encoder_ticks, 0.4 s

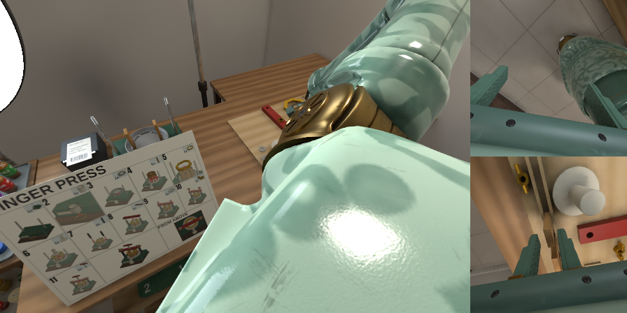R joints 36 122 -96 109 120 -32 -75, 90 -615 919, 0 -1 -100, 82 -57 0, 26. L joints -36 64 -17 131 52 -78 71, 154 336 781, -1 0 -100, 0 -100 0, 110. Torso joints 377. Base. Head -63 51. Camera 87 -68 1408, 29 -57 -77, -89 -46 0
2462,3441,950,3291,3412,1683,1196,26,1634,2773,1859,3541,2642,1159,2852,110,377,0,0,2048,1332,2624

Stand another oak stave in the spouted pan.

2457,3409,934,3274,3389,1713,1205,26,1634,2773,1859,3541,2642,1159,2852,110,377,0,0,2048,1332,2624
